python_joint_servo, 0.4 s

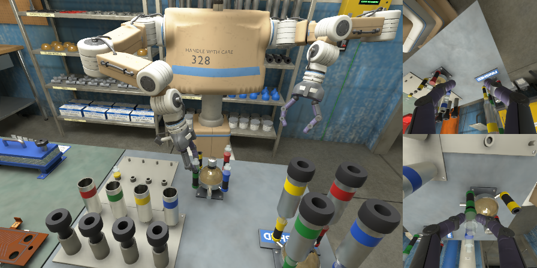R joints 84 22 -94 90 -64 0 -14, 415 -88 893, 4 34 -94, -99 17 2, 16, tips 0 -15 145, 0 18 146. L joints 109 57 -99 138 -72 -2 42, 342 250 1001, 27 -22 -94, 65 76 0, 54, tips 0 36 146, 0 -35 147. Torso joints 527. Base. Camera 950 -104 1357, -84 5 -54, 4 100 3
right.servo_j([1.471, 0.393, -1.637, 1.575, -1.121, -0.008, -0.236])
right.gripper.move(0.016)
right.move_thumb(0.000, -0.015, 0.145)
right.move_index(0.000, 0.018, 0.146)
left.servo_j([1.904, 0.989, -1.720, 2.412, -1.255, -0.040, 0.735])
left.gripper.move(0.054)
left.move_thumb(0.000, 0.036, 0.146)
left.move_index(0.000, -0.035, 0.147)
torso.move(0.527)
base.move(0.000, 0.000, 0.000)

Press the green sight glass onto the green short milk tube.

right.servo_j([1.434, 0.382, -1.657, 1.538, -1.090, -0.026, -0.270])
right.gripper.move(0.001)
right.move_thumb(0.000, 0.021, 0.122)
right.move_index(0.000, -0.035, 0.105)
left.servo_j([1.903, 0.986, -1.721, 2.403, -1.254, -0.038, 0.729])
left.move_thumb(0.000, 0.036, 0.145)
left.move_index(0.000, -0.036, 0.147)
